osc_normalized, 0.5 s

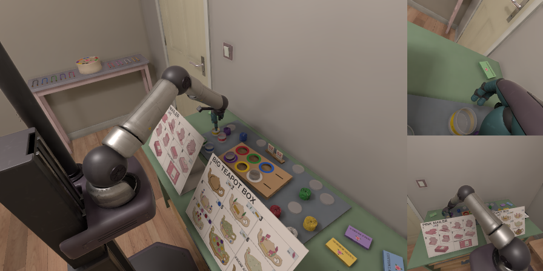R 639 361 78, -1 0 -100, 41 91 0, 60, tips 15 10 125, 24 84 126, 6 84 125, -10 40 66, -22 39 60. Base. Camera 113 -509 816, 36 70 -62, 86 -50 -7

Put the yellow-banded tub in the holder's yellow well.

[0.012, -0.005, -0.186, 0.000, -0.008, -0.117, -0.07, 0.000, 0.039, 0.000, 0.000, -0.023, 0.000, 0.000, -0.023, 0.000, 0.000, 0.000, 0.000, 0.000, 0.000, 0.000, 0.000, 0.000, 0.000]
